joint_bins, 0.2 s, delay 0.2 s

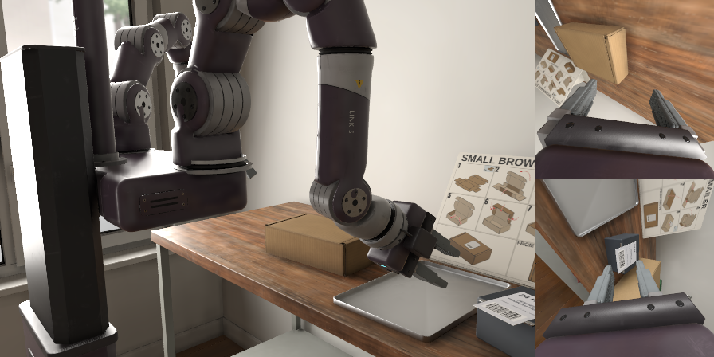R joints 79 22 58 103 -64 -56 81, 283 -472 160, 80 -20 -57, 58 -4 82, 40. L joints 32 31 27 105 -106 -41 76, 440 260 190, 38 -51 -77, 18 86 -48, 94. Torso joints 855. Base. Camera -330 -828 411, 61 78 -16, 78 -62 -3

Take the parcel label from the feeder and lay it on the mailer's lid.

128 128 127 127 127 128 129 109 128 128 128 128 128 128 128 254 128 128 128 128
